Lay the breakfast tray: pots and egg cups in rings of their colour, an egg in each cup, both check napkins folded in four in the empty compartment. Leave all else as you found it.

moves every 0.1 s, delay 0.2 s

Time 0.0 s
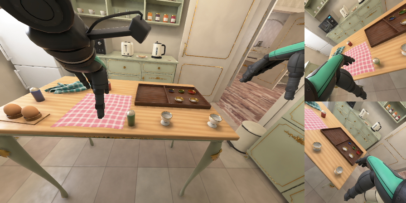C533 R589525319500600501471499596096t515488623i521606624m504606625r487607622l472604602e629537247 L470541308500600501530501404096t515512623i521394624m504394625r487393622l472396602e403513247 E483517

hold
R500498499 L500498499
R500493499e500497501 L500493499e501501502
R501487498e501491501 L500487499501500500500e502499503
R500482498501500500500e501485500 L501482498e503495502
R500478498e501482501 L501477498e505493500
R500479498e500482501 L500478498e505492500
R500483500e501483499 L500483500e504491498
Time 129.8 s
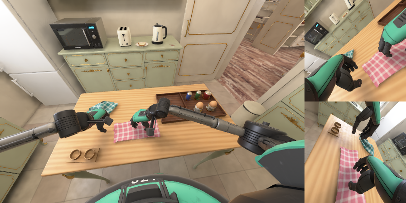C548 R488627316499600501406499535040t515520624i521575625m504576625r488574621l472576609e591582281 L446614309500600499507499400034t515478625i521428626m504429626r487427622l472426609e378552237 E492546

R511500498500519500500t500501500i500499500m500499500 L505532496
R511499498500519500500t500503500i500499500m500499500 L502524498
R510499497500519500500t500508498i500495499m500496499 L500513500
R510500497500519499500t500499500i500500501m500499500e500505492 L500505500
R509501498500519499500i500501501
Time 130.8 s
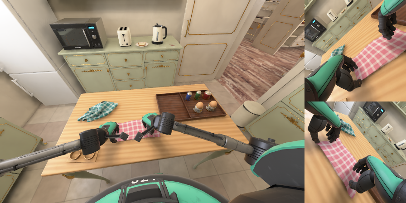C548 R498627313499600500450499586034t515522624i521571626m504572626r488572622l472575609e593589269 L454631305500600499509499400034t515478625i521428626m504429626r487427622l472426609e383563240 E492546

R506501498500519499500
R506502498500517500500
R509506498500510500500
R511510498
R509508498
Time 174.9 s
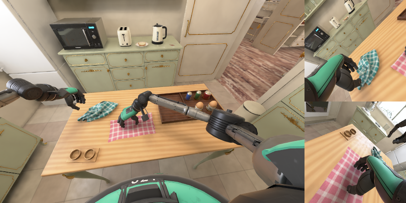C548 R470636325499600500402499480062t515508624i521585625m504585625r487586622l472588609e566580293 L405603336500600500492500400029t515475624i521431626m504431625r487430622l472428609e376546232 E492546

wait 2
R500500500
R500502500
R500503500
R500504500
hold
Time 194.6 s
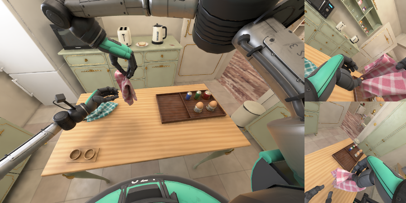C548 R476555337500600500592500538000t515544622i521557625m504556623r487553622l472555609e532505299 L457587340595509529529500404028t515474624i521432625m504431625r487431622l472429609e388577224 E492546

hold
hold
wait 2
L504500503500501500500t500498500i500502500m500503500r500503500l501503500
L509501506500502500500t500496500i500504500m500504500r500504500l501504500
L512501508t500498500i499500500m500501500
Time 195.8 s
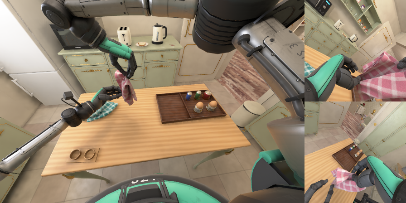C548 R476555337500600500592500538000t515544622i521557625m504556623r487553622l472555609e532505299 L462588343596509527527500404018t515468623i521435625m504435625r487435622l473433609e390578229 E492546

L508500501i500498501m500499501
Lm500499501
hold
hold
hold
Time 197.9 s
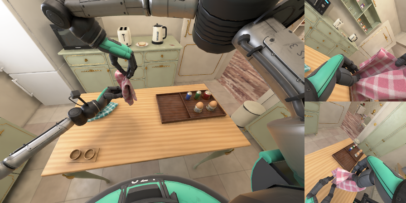C548 R476555337499600500592500538000t515544622i521557625m504556623r487553622l472555609e532505299 L467587344596509527527500404000t515461625i521446626m504447626r487444622l472443610e390578233 E492546

Lt500493499i500506498m500505499r500505500l500506500
Lr500506500
Lt501492497m500502499
Lt502484494i499509497m501504498
Lt503477491i498513495m501506497
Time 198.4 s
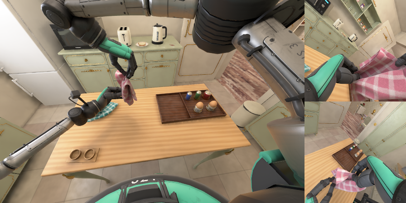C548 R476555337499600500592500538000t515544622i521557625m504556623r487553622l472555609e532505299 L467587344596509527527500404000t515461625i521448626m504451626r487452622l472451610e390578233 E492546

Lt503477491
Li499513495
hold
Lt503477491
Li497513495m500506497
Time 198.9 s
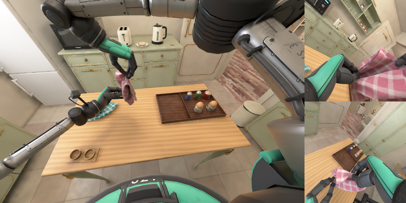C548 R476555337499600500592500538000t515544622i521557625m504556623r487553622l472555609e532505299 L467587344596509527527500404000t515459625i523449626m504452625r487453622l472451610e390578233 E492546

hold
Li497514494
Lt503477491
hold
hold
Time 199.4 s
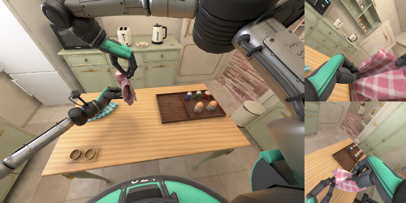C548 R476555337499600500592500538000t515544622i521557625m504556623r487553622l472555609e532505299 L467587344596509527527500404000t514459625i522448626m503453625r487453622l472451610e390578233 E492546

hold
hold
hold
hold
hold
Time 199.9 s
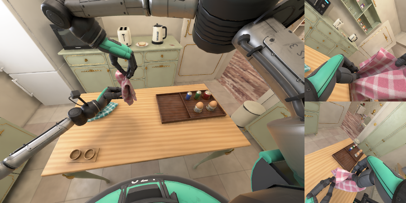C548 R476555337499600500592500538000t515544622i521557625m504556623r487553622l472555609e532505299 L467587344596509527527500404000t515458625i522448626m503452625r487453622l472451610e390578233 E492546

hold
hold
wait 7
L495498499
L490496498
L485495498
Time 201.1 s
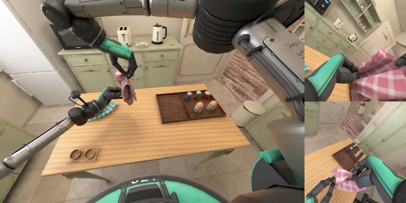C548 R476555337499600500592500538000t515544622i521557625m504556623r487553622l472555609e532505299 L467587344596509527527500404000t515458625i522448626m503452625r487453622l472451610e390578232 E492546

L484494498
L485494498
L488495498
L493497499
hold
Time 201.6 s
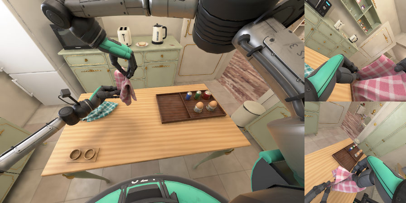C548 R476555337499600500592500538000t515544622i521557625m504556623r487553622l472555609e532505299 L460585343596509527527500404000t515458625i522448626m503452625r487453622l472451610e388576229 E492546

hold
hold
hold
hold
hold
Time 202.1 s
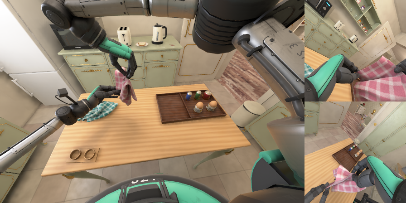C548 R476555337499600500592500538000t515544622i521557625m504556623r487553622l472555609e532505299 L459584343596509527527500404000t515458625i522448626m503452625r487453622l472451610e388576228 E492546

hold
hold
hold
hold
hold
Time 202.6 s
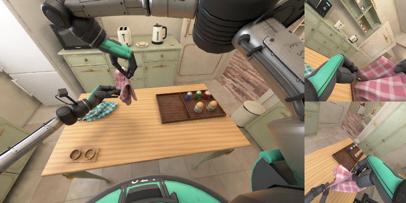C548 R476555337499600500592500538000t515544622i521557625m504556623r487553622l472555609e532505299 L459584343596509527527500404000t515458625i522448626m503452625r487453622l472451610e388576228 E492546

hold
hold
hold
hold
hold
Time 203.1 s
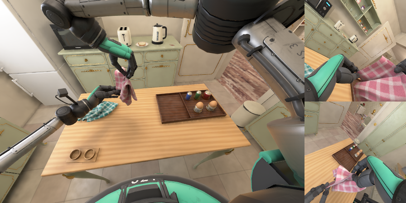C548 R476555337499600500592500538000t515544622i521557625m504556623r487553622l472555609e532505299 L459584343596509527527500404000t515458625i522448626m503452625r487453622l472451610e388576228 E492546

hold
hold
hold
hold
hold
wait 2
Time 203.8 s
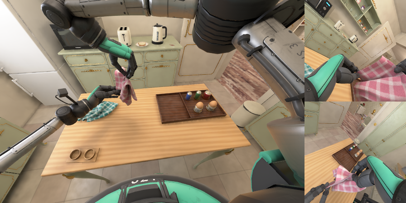C548 R476555337499600500592500538000t515544622i521557625m504556623r487553622l472555609e532505299 L459584343596509527527500404000t515458625i522448626m503452625r487453622l472451610e388576228 E492546

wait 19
Rt502505498i500495498m501501500r500504500l500503500
Rt501491501i500505500m500509501r500508500l499510501
Rt500480503i500513501m500514502r500518500l501513500
Rt500478503i500514501m500513502r500514500l500512500
Rt500485502m500507501l501508499
Rt500494500r500504500l500506500
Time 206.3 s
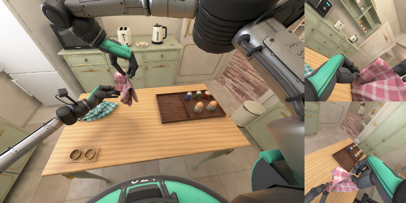C548 R476555337499600500592500538011t515536623i521562625m504564625r487562622l472564610e532505299 L459584343596509527527500404000t515458625i522448626m503452625r487453622l472451610e388576228 E492546

Rt500499500r500502500
Rl500502500
hold
hold
hold
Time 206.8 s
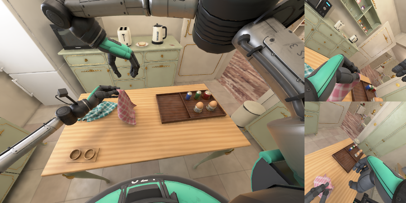C548 R476555337499600500592500538034t515522625i521572625m504571626r487572622l472574610e532505299 L459584343596509527527500404000t515458625i522448626m503452625r487453622l472451610e388576228 E492546

hold
hold
hold
hold
R501500500
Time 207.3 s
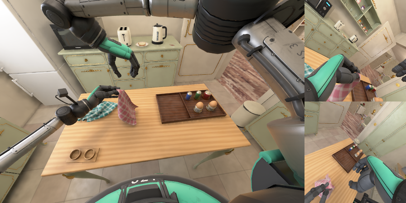C548 R476555337499600500592500538034t515522625i521572625m504571626r487572622l472574609e532505299 L459584343596509527527500404000t515458625i522448626m503452625r487453622l472451610e388576228 E492546

R504499500500498500500
R508496500500494500500
R514493501500489500500
R519491503500485500500e529486502
R523492504500483500500e533480498
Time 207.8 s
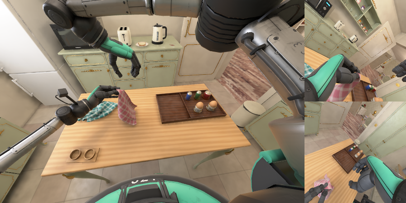C548 R477555337500600500591500542034t515522625i521572625m504571626r487572622l472574609e534504300 L459584343596509527527500404000t515458625i522448626m503452625r487453622l472451610e388576228 E492546

R524493504500482500500e534478495
R524497504500481501500e538485496
R523499505500482502500e540492498
R516501504501488502500 Le504507498
R507500502 L500499500e509512495
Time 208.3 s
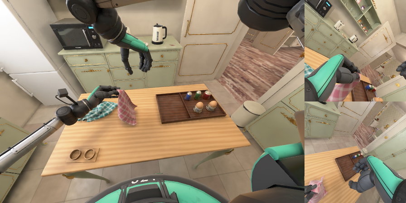C548 R488552339499600501574500567034t515522625i521572625m504571626r487572622l472574609e551496299 L459584343596509527527500404000t515458625i522448626m503452625r487453622l472451610e388576229 E492546

R501500500500499500500 Le512516494
Le514517494
Le517520494
L499500500e521522494
Le524524494
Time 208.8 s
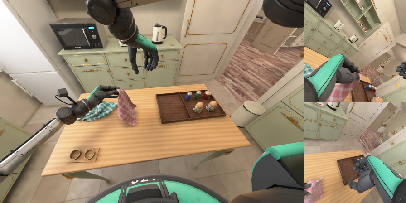C548 R492552340497600501567501575034t515522625i521572625m504571626r487572622l472574609e559495299 L459584342596509527527500404000t515458625i522448626m503452625r487453622l472451610e394584226 E492546

R508502502501495501500 L499497499499499502500e511511496
R517506504501488503500 L498493498498497504500e491492498
R523508506502484504500 L497486497497494508500e476476499
R524510506502483504500 L498481495496493510500e478477498
R523511507502483504500e544516497 L497476493496491512500e491490497
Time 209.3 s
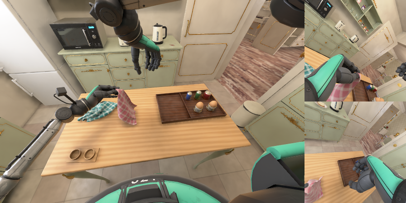C548 R496553341495600501558502581034t515522625i521572625m504571626r487572622l472574609e569496298 L458583342595513529530499404000t515458625i522448626m503452625r487453622l472451610e395585224 E492546

R523513507502483504500 L496475493495489513500
R522514507502482505500 L496475494494489515500
R520515506502482505500 L498476495492490515500
R517518506502482505500 L500477496491492516500
R514521505501483507500 L501480496491494516500
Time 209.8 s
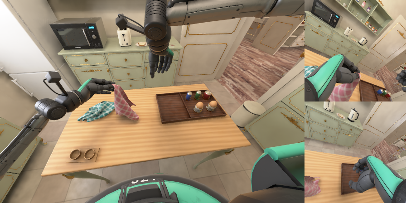C548 R506559345488599503533502594034t515522625i521572625m504571626r487572622l472574609e586503296 L456573340585534541544499410000t515458625i522448626m503452625r487453622l472451610e394584223 E492546

R512524505500485510500 L502482496490496517500
R509527505499488513500 L504484496489497517500
R506530504498489515500e526524486 L505483497489497517500
R503533503498489516500 L506484497489497516500
R500535502498489516500 L506484497489497516500
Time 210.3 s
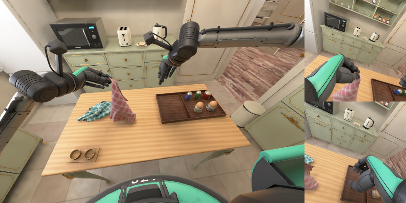C548 R513572347471596498503503600034t515522625i521572625m504571626r487572622l472574609e606518289 L456563337564565541554499416000t515457625i522447626m503452625r487453622l472451610e393577243 E492546

R498536502497489516500 L506485496489497517500
R497536502497489516500 L507487497489497517500
R496536502497489516500 L507490499489497516500
R496536502497489516500 L507492500489498515500e512472534
R496535503497490515500 L506494500490499514500e507468527
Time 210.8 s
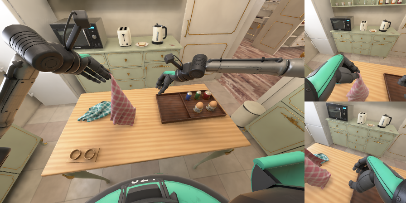C548 R512588348450586486483506598034t515522625i521572625m504571626r487572622l472574609e611527286 L458557336543585531559500419000t515457625i522447626m503452625r487453622l472451610e397569261 E492546

R496534503498491515500 L504496500490500513500e504468521
R496533503498491514500 L505497500490501513500e503465518
R496531503498491514500 L506497501490501513500e501456516
R497524502498492511500 L506497501490501513500e501451513
R498516501499495508500e494533494 L505498501491500512500e504454510
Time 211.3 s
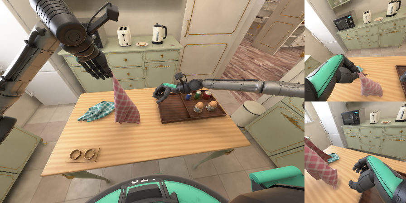C548 R509605349434570472464503593034t515522625i521572625m504571626r487572622l472574609e610542287 L460555335520597515561500421000t515457625i522447626m503452625r487453622l472451610e401553274 E492546

R498506500 L504499501493500510500e506465508
R499503499500500502500 L502500501495500507500e505477505
L500499500497500503500
R500499500
hold
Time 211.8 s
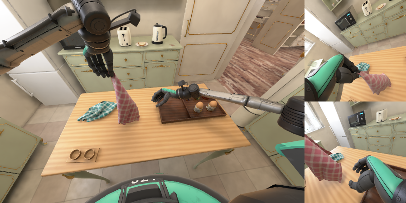C548 R508612349429561466457500590034t515522625i521572625m504571626r487572622l472574609e607556285 L461555335500600500561500421000t515457625i522447626m503453625r487453622l472451610e404533280 E492546

hold
hold
hold
hold
hold
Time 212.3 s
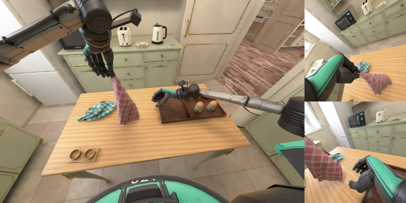C548 R508612349429561466457500590034t515522625i521572625m504571626r487572622l472574609e607556285 L461554335500600500561500421000t515457625i522447626m503453625r487453622l472451610e404533280 E492546

hold
hold
hold
L500499500500503500500e496496497
L500499500500507500500e493491494
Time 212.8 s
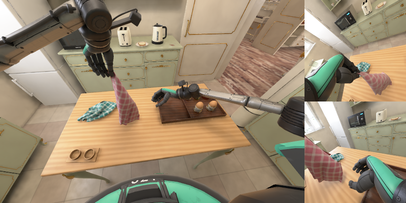C548 R508612349429561466457500590034t515522625i521572625m504571626r487572622l472574609e607556285 L461554335500600500561500421000t515457625i522447626m503453625r487453622l472451610e404533280 E492546

L500497500500512500500e488488490
L500496499500516500500e487486488
L500496499500518500500e486489487
L500495500500519500500e486494487
L500496500500520500500e486500487
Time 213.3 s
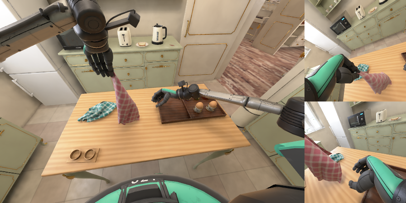C548 R508612349429561466457500590034t515522625i521572625m504571626r487572622l472574609e607557285 L461554335500600500548500412000t515457625i522447626m503452625r487453622l472451610e400529276 E492546

L500495500500520499500
L500496499500519499500
L500497500500519499500
L500497500501520500500
L499497500501520500500
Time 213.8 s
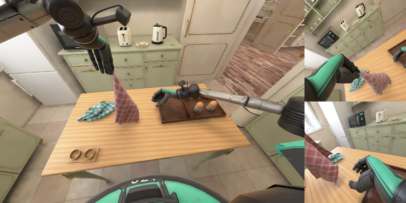C548 R508612349429561466457500590034t515522625i521572625m504571626r487572622l472574609e607556285 L461552335500600500516500401000t515457625i522447626m503452625r487453622l472451610e394528270 E492546

L499497499500519499500
L500498500500518499500
L500498500500518500500
L500499500500517500500
L500499500500516499500
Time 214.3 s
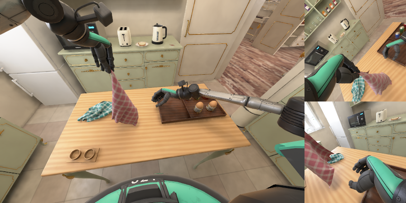C548 R508612349429561466457500590034t515522625i521572625m504571626r487572622l472574609e607556285 L461550335500600500478500402000t515457625i522447626m503452625r487453622l472451610e389531266 E492546

L500499500500516499500
L500500500500516500500
L500500500500517500500
L500500500500516500500
L500500500500516500500
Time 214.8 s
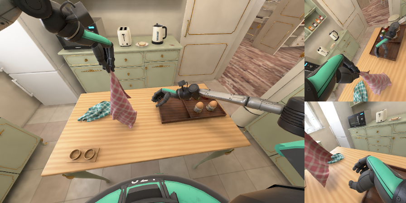C548 R508612349429561466457500590034t515522625i521572625m504571626r487572622l472574609e607556285 L461550335500600500453500411000t515457625i522448626m503452625r487453622l472451610e388533264 E492546

L500500500500516500500
L500500499500517499500
L500500499500516499500
L500500500500516500500
L500500500500516500500
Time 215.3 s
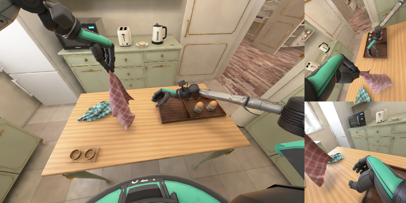C548 R508612349429561466457500590034t515522625i521572625m504571626r487572622l472574609e607556285 L461550335500600500428500431000t515457625i522448626m503452625r487453622l472451610e389535265 E492546

L500501500500516500500
L500501500500513500500
L500500500500509500500
L500499500500505500500
hold
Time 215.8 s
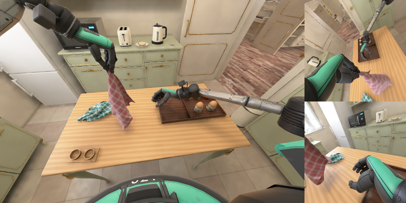C548 R508612349429561466457500590034t515522625i521572625m504571626r487572622l472574609e607556285 L461551335500600500413500450000t515457625i522448626m503452626r487453622l472451610e390537267 E492546

hold
hold
hold
hold
hold
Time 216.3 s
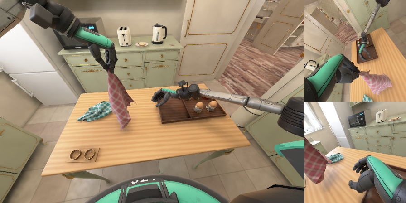C548 R508612349429561466457500590034t515522625i521572625m504571626r487572622l472574609e607556285 L461551335500600500411500454000t515457625i522448626m503452626r487453622l472451610e391537268 E492546

hold
hold
hold
hold
hold
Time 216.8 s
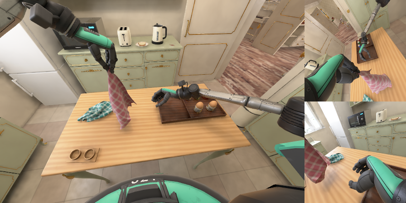C548 R508612349429561466457500590034t515522625i521572625m504571626r487572622l472574609e607556285 L461551335500600500411500454000t515457625i522448626m503452626r487453622l472451610e391537268 E492546

hold
hold
hold
hold
hold
hold
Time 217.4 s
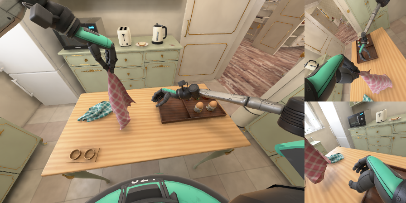C548 R508612349429561466457500590034t515522625i521572625m504571626r487572622l472574609e607556285 L461551335500600500411500454000t515457625i522448626m503452626r487453622l472451610e391537268 E492546

hold
hold
hold
hold
hold
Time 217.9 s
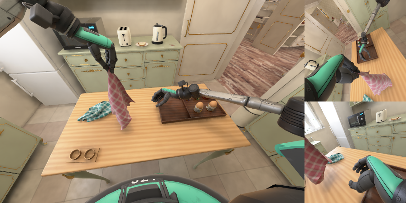C548 R508612349429561466457500590034t515522625i521572625m504571626r487572622l472574609e607556285 L461551335500600500411500454000t515457625i522448626m503452626r487453622l472451610e391537268 E492546

hold
hold
hold
hold
hold
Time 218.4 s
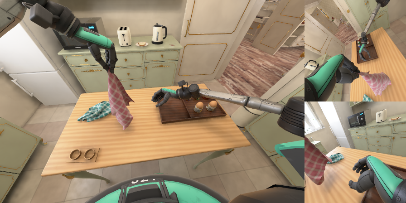C548 R508612349429561466457500590034t515522625i521572625m504571626r487572622l472574609e607556285 L461551335500600500411500454000t515457625i522448626m503452626r487453622l472451610e391537268 E492546

hold
hold
hold
hold
hold
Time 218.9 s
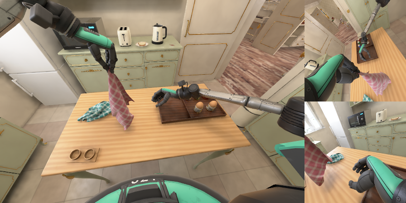C548 R508612349429561466457500590034t515522625i521572625m504571626r487572622l472574609e607556285 L461551335500600500411500454000t515457625i522448626m503452626r487453622l472451610e391537268 E492546

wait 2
R499499498500502502500t500497500i500503500m500504500r500503500l500503500
R498498497499504504500t500496500i500504500r500504500l500504500
R497497494498507508500
R495495493499510510500
R494495491498512512500
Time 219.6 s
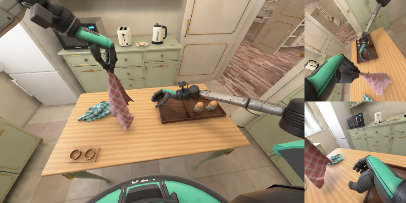C548 R507611348425558468460499592040t515520625i521575625m504575626r487575622l472577609e608557284 L461551335500600500411500454000t515457625i522448626m503452626r487453622l472451610e391537268 E492546

R493494490498512513500
R494495490498513513500e504528474
R493495490498513513500e500532471
R493495490498513514500
R493495491498513514500
